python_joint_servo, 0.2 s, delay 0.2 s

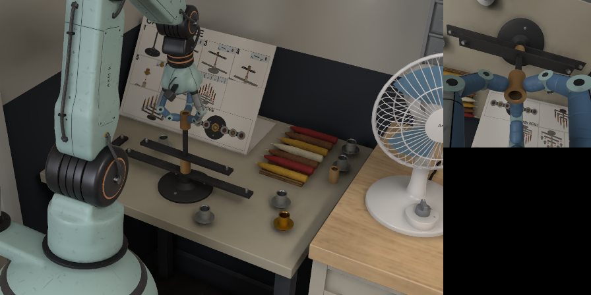R joints -5 -3 125 -5 46 -67, 340 16 199, 4 -4 -100, 27 96 -3, 21, tips 0 -20 132, 15 8 132, -16 8 132. Torso joints 222. Base. Camera -848 -716 1039, 74 39 -55, 48 -88 2
arm.servo_j([-0.079, -0.050, 2.181, -0.081, 0.801, -1.170])
arm.gripper.move(0.021)
arm.move_thumb(0.000, -0.020, 0.132)
arm.move_index(0.015, 0.008, 0.132)
arm.move_middle(-0.016, 0.008, 0.132)
torso.move(0.222)
base.move(0.000, 0.000, 0.000)

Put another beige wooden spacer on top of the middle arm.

arm.servo_j([-0.079, -0.044, 2.187, -0.083, 0.787, -1.168])
arm.gripper.move(0.006)
arm.move_thumb(0.000, -0.016, 0.129)
arm.move_index(0.008, 0.005, 0.127)
arm.move_middle(-0.011, 0.005, 0.129)
